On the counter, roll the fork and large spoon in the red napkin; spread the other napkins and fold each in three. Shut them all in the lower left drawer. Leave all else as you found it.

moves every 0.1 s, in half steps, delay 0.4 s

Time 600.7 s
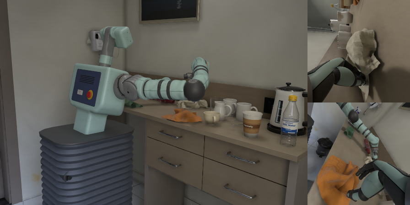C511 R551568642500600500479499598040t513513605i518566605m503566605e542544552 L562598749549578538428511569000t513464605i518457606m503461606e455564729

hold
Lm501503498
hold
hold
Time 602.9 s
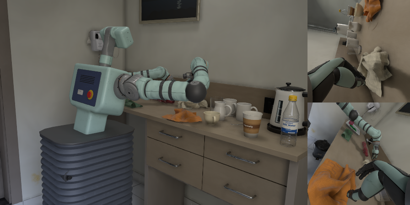C511 R550566648498600506477494597040t513513605i518566605m503566605e545546555 L547579744541585532427510567000t512465605i518458605m503459605e442555743

R492494512506498500500 L443472484487500509500t501496498
R492494512504498502500 L439476485488498508500t501496499
R495494512504500502500 L439478485488498508500i500502499m501501499
R495494512503500500500 L439480485488498508500
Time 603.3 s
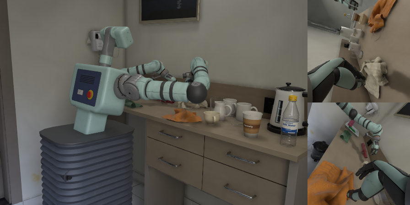C511 R549566651498600509476491597040t513513605i518566605m503566605e546548557 L536571740535590525425511566000t512465604i518458606m503459606e434550748

R493494514504498499500 L440482486488498508500e455484516
R493494514506498500500 L440480486488498508500
R494494511 L439480485487498506500
R494494511503500500500 L440480486488498505500
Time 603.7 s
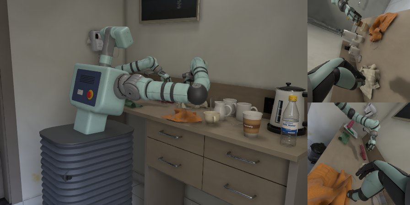C511 R548565654497599512476488596040t513513605i518566605m503566605e547549559 L523567736529594518424512563000t512464604i518458605m503458605e424548753

R494494511503500500500 L447480488490498506500
R497494508503498500500 L455484489490498506500
R497496505503498500500 L468488491
R497498503503500500500 L480492496497500503500
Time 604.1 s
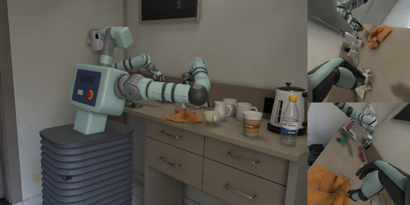C511 R547564656496599514475485596040t513513605i518566605m503566605e548551561 L512564733525596511422513561000t512464604i518457605m504458605e416545755

L490496498
L496496498
hold
hold
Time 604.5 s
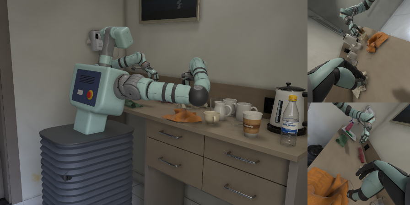C511 R547564659496599517474483595040t513513605i518566605m503566605e549552563 L503561731522597506421514559000t512464604i518457605m504458605e407542756

hold
hold
L499498499
L500498500
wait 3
L506500500501500499500t501498499i500501500m500499500
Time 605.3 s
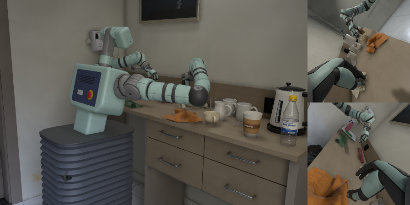C511 R547564659496598517474483595040t513513605i518566605m503566605e549552563 L503561731522597506421514559000t512464604i518457605m504458605e407542756

L517504504503498497500t500509501i501491502m499491501
L534508508507498496500t500520501i500481501m499482501
L550514512510498494500t500523500i500478499m500480500
L560518514512496492500i499483499m500487499
L564518515515494492500i499490498m500491499
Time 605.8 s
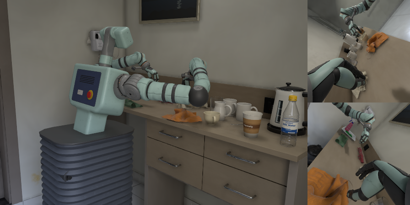C511 R547564659496598517474483595040t513513605i518566605m503566605e549552563 L504562731522597507421514559000t512464604i519457606m504457606e408542756

L567518515515494492500t501503500i499497499
L567518515513496491500
L566518517515496490500
L564518515516494491500
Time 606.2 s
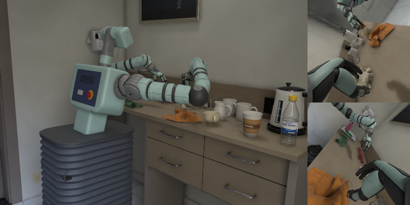C511 R547564659496598517474483595040t513513605i518566605m503566605e549552563 L518566735526595516420512558038t512486604i518435606m503438605e420545754

L564520515515494492500
L566522517513496491500
L563528517515496490500
L558534518518494490500
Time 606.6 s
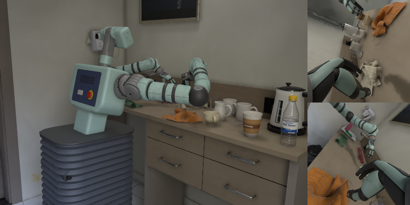C511 R547564659496598517474483595040t513513605i518566605m503566605e549552563 L532570739530592525419511557040t513487605i518434605m503435605e429548751

L554538519518494490500
L553540517516496491500
L553542517516496491500
L547544517515494490500
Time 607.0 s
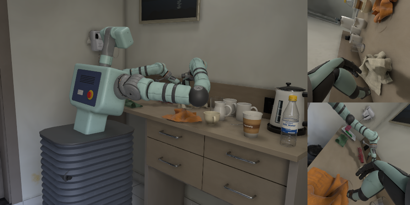C511 R547564658496598517474483595040t513513605i518566605m503566605e549552563 L547577743534587536417510555040t513487605i518434605m503435605e440551745

L536546514512496492500
L523546511509498495500
L512536508
L503522503
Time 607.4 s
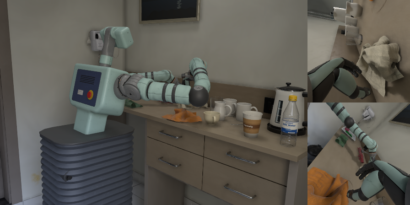C511 R547564658496598517474483595040t513513605i518566605m503566605e549552563 L561588748538579548416509553040t513487605i518434605m503435605e452557735

L497512500
L494506500
L494506500
L496506498
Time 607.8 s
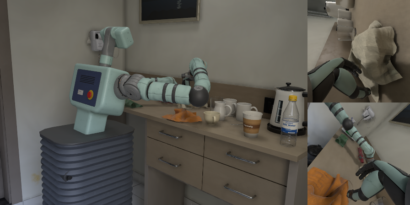C511 R547564658496598517474483595040t513513605i518566605m503566605e549552563 L565596750539576551415509553040t513487605i518434605m503435605e456560729

L495504497
L495504497
hold
L496502501
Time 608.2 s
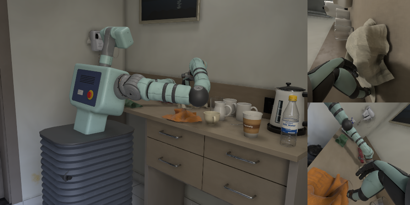C511 R547564658496598517474483595040t513513605i518566605m503566605e549552563 L565598750540576551415509553040t512487605i518434605m503435605e457562729

L496502501t503500500
Lt504500500
hold
L492502499t505499500
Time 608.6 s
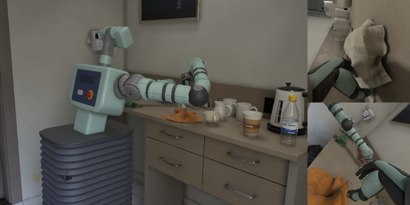C511 R547564658496598517474483595040t513513605i518566605m503566605e549552563 L565599750540576551415508553040t510487604i517434605m503435605e457562728

L486502496496500501500
L479502492494502502500t506500500
L472502487493502504500
L465502485488502505500t507501501i501501500e476502524
L463502482487502506500t507502501
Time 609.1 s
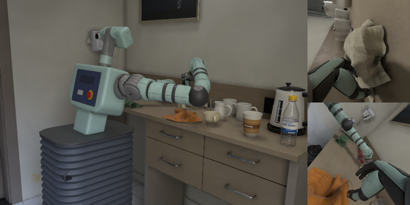C511 R547564658496598517474483595040t513513605i518566605m503566605e549552563 L564599749539577551415509553040t510486604i517434605m503435605e456562729

L460502482487504506500t508503501
L460504482485504508500
L460504485485504510500t509504501
L461504486487504512500t510504501
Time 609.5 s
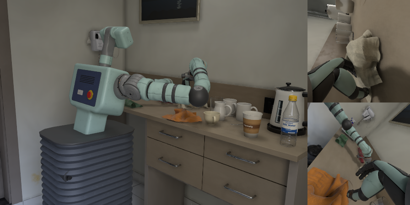C511 R547564658496598517474483595040t513513605i518566605m503566605e549552563 L559599747538580546416509553038t510485604i518434605m503435605e452562734

L461504486485502513500t511505501
L460504485485502513500
L458504486485504513500t512506501
L460504488484504512500
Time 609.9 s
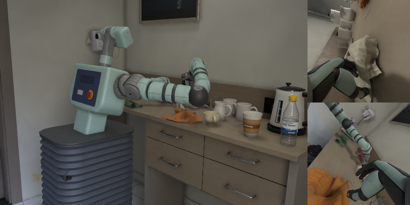C511 R547564658496598517474483595040t513513605i518566605m503566605e549552563 L551599743534586537417509555037t510485604i518434605m503435605e446563739

L461506486484502512500t512506500
L460506485485502513500
L460506485487502512500
L461506486488502511500
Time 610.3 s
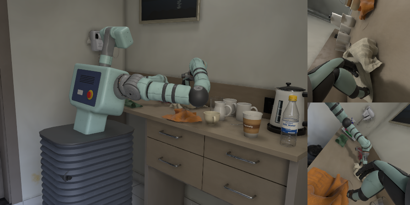C511 R547564658496598517474483595040t513513605i518566605m503566605e549552563 L542598739525593527418506557039t512486605i518434605m503435605e440562743

L461506486485504510500
L460506485485504510500
L460506485488502511500t506502500
L461506486488502511500t504502500
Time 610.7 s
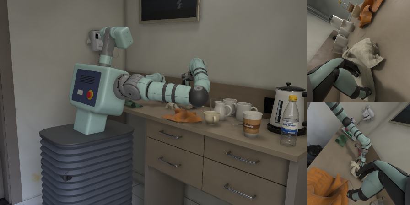C511 R547564658496598517474483595040t513513605i518566605m503566605e549552563 L534598735517597518418504558041t515488604i518434605m503435605e436561745

L464506486487502509500t503501500
L470506487488502508500t501501500
L478504493t500500501
L485504495496500504500t499500501
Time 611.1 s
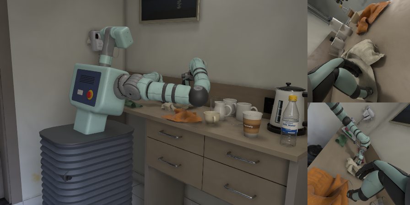C511 R547564658496598517474483595040t513513605i518566605m503566605e549552563 L526599732509599509419502559042t518489604i518434605m503435605e432560748

Lt499500501
Lt499500500
Lt499500500
Lt499500500
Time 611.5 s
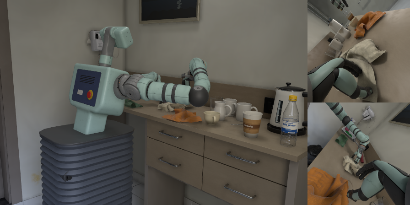C511 R547564658496598517474483595040t513513605i518566605m503566605e549552563 L522599730505600505420502560041t517489605i518434605m503435605e430560749

Lt498500500
Lt498498500i500503500m501503500
Lt498495500i500505500m501505500
hold
Li500505500m500505500
Lt499495500i500505500m500505500
Lt499495500m500505500
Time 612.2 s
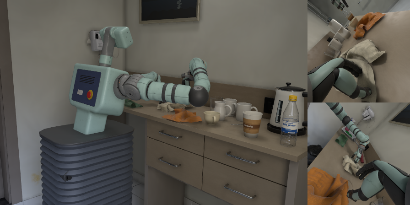C511 R547564658496598517474483595040t513513605i518566605m503566605e549552563 L522599729504600504420501560038t514488605i518437605m504437605e430560749

Lt499495500i500505500m500505500
Lt500494500i500505500m500505500
Lt500493500i500505500m500505500
Li500505500m500505500
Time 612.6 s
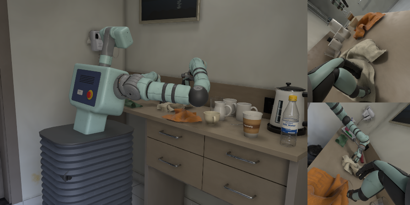C511 R547564658496598517474483595040t513513605i518566605m503566605e549552563 L522599729504600504420501560030t513485605i518442605m504443605e430560749

Lt500492499i500505500m500505500
Lt500492499i500505500m500505500
Li500505500m500505500
Lt501494500i500505500m500505500
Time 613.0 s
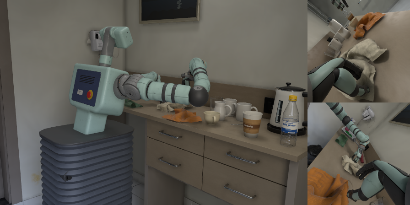C511 R547564658496598517474483595040t513513605i518566605m503566605e549552563 L522599729504600504420501560020t512481605i518448605m504449605e430560749

Lt501496500i500505500m500505500
L496504501t501496500i500505500m500506500
Lt500495500i500505499m500506500
Lt500495500i500505498
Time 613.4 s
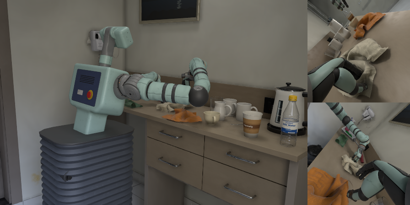C511 R547564658496598517474483595040t513513605i518566605m503566605e549552563 L522599729504600504420501560009t512475604i518453605m504454606e430560749

Lt500495500i500504498
Lt501496499i499502500m500502499
Lt501491497i499505498m500504497
Lt501488496i498507497m500505497
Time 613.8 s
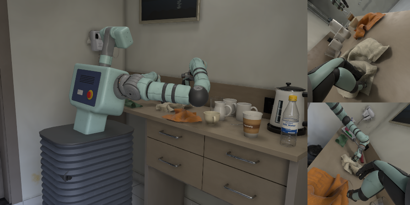C511 R547564658496598517474483595040t513513605i518566605m503566605e549552563 L522599729504600503420502560000t512471605i518458605m504460606e430560749

hold
hold
hold
hold
hold
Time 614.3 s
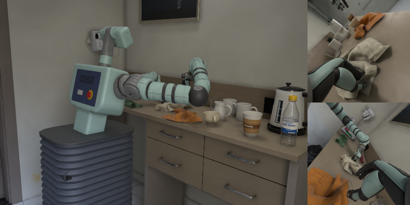C511 R547564658496598517474483595040t513513605i518566605m503566605e549552563 L522599729504600504420501560000t512470605i518459605m503460606e430560749

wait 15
L496494501t502485495i500509497m501506497
L494484500t502484494i500510496m501507497
R497496500 L492472499t502483494
L487464498
L485462498t502482494i498509496
L482464497
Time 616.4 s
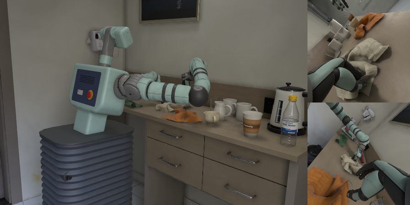C511 R547564659496598517474483595040t513513605i518566605m503566605e549552563 L521598729504600503420501560000t512470605i518460605m504460606e430560749

L482466497i498510496
L482466497
L483470499
L486478499
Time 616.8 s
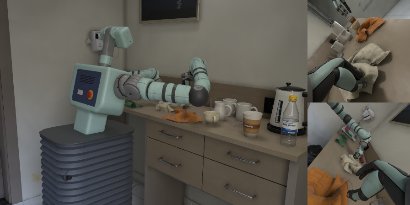C511 R547564658496598517474483595040t513513605i518566605m503566605e549552563 L519591729504600504420501560000t512470605i518460605m504460606e428557750

L492486499
hold
hold
hold
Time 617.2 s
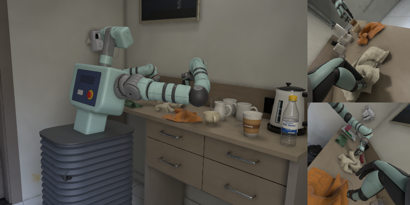C511 R547564659496598517474483595040t513513605i518566605m503566605e549552563 L516585729505600504420502560000t511470605i515461604m504460606e425553752

R497496500 L497490500499500499500
R497494500503500500500 L496480498499500496500
R494492500504500502500 L496466498499498493500
R494490500507500502500 L496452498499496490500
R496490501510500502500 L493442498498496489500
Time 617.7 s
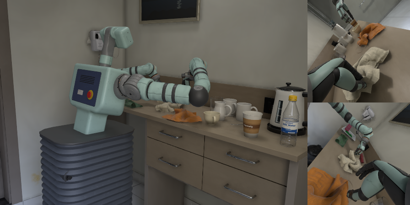C511 R547564659496598517474483595040t513513605i518566605m503566605e549552563 L515584729504600503420501560000t511470605i515461604m504460606e425552752

R496488501510500502500 L493438498498496489500e488474505
R496488501508500503500 L494438500498496489500
R494488502508500503500 L495438497498496489500
R494488502510500502500 L495438497497494487500
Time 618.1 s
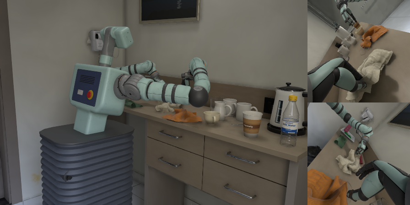C511 R546562659495598521474478594040t513513605i518566605m503566605e548554562 L515575728511599503419507558000t511471605i515461604m504460606e422549753

R494488500510500502500 L494438500497496487500
R494488500510500502500 L493438501497496487500
R494488502510500502500 L494438502497496487500
R494490502510500502500 L496436504495494486500
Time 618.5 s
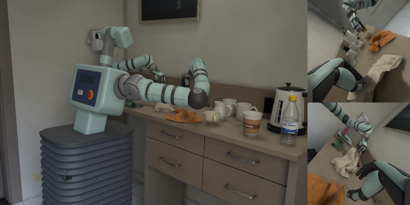C511 R546560660492596527475472593040t513513605i518566605m503566605e548555561 L515564728518598502418514556000t511471605i515461604m504461606e420544754

R494488502510500502500 L496438504495494486500
R496488501508500503500 L493438504495496486500
R496488501508500503500 L493438504495496486500t503481493
R493488501510500502500 L494438505497494484500
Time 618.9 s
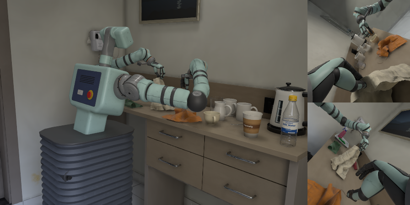C511 R545558660491593535475464590040t513513605i518566605m503566605e547559561 L514548728529596500418525552000t511471605i515461604m504461606e417539755

R493488501510500502500 L494440505497494484500
R496490501510500502500 L496442504495496486500
R496490501507500502500 L496448504495496488500
R496492501506500500500 L494462502496496490500
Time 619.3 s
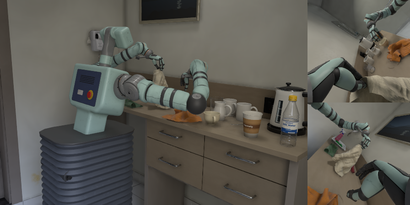C511 R544556661489591541476458588040t513513605i518566605m503566605e546561560 L514537729538592498419534548000t512471605i515461604m504461606e415536755

R496494501504500502500 L496476501
L497488500500500497500
hold
hold
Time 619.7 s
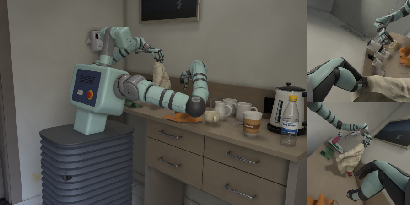C511 R544554662487587547477451584040t513513605i518566605m503566605e546564560 L513523730548587496422545543000t512471605i515461604m504461606e413533755

hold
hold
hold
hold
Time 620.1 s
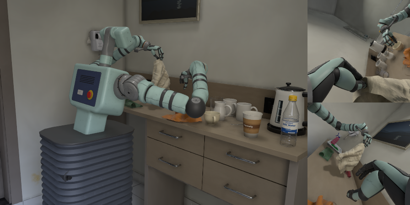C511 R543554662487587548477450584040t513513605i518566605m503566605e546564561 L513521731550586496423547543000t512471605i515461604m504461606e414533755

hold
hold
hold
hold
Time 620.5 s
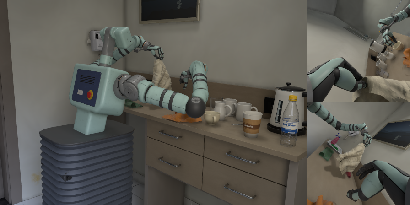C511 R543554662487587548477450584040t513513605i518566605m503566605e546564561 L513522731550586496423547543000t512471605i515461604m504461606e414533755

hold
hold
hold
hold
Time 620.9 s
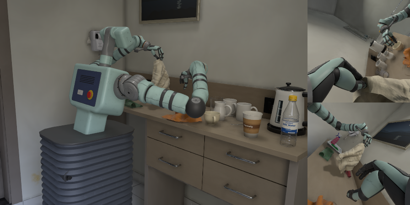C511 R543554662487587548477450584040t513513605i518566605m503566605e546564561 L513522731550586496423547543000t512471605i515461604m504461606e414533755

hold
hold
hold
hold
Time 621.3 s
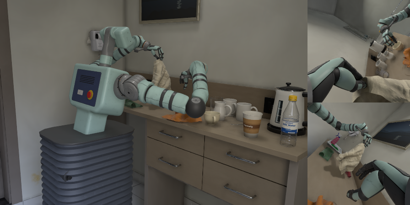C511 R543554662487587548477450584040t513513605i518566605m503566605e546564561 L513522731550586496423547543000t512471605i515461604m504461606e414533755

hold
hold
hold
hold
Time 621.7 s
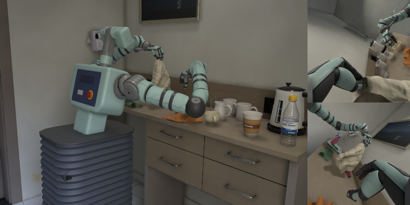C511 R543554662487587548477450584040t513513605i518566605m503566605e546564561 L513522731550586496423547543000t512471605i515461604m504461606e414533755

hold
hold
hold
hold
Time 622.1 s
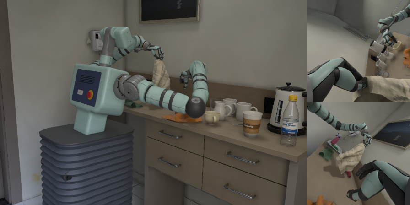C511 R543554662487587548477450584040t513513605i518566605m503566605e546564561 L513522731550586496423547543000t512471605i515461604m504461606e414533755

hold
hold
hold
hold
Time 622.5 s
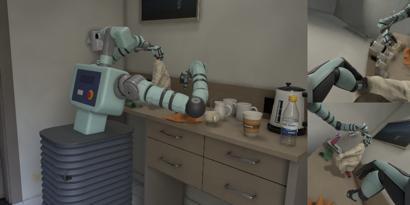C511 R543554662487587548477450584040t513513605i518566605m503566605e546564561 L513522731550586496423547543000t512471605i515461604m504461606e414533755

hold
hold
hold
hold
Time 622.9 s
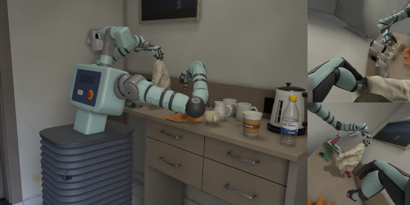C511 R543554662487587548477450584040t513513605i518566605m503566605e546564561 L513522731550586496423547543000t512471605i515461604m504461606e414533755

hold
hold
hold
hold
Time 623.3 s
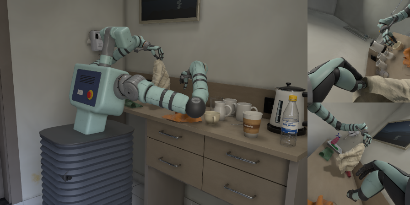C511 R543554662487587548477450584040t513513605i518566605m503566605e546564561 L513522731550586496423547543000t512471605i515461604m504461606e414533755

hold
hold
Rt500498500i500501500m500502500 L496496501499496499500
R496496501500500497500t500497500i500503500m500503500 L494494502499492499500
